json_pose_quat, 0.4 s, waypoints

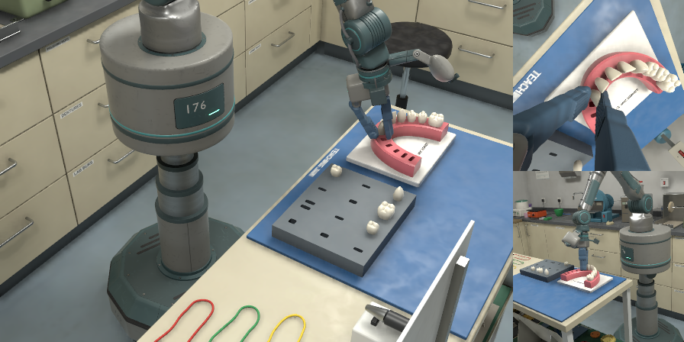R 581 226 947, 16 21 -96, 60 76 26, 14. Base. Camera 1408 -689 1767, -65 45 -61, 57 82 0
{"arm": {"position": [0.581, 0.226, 0.947], "rotation": [0.042, 0.325, 0.936, 0.126], "gripper": 0.014}, "base": [0.000, 0.000, 0.000]}

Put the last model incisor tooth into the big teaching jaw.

{"arm": {"position": [0.582, 0.226, 0.944], "rotation": [0.043, 0.329, 0.935, 0.125], "gripper": 0.029}}
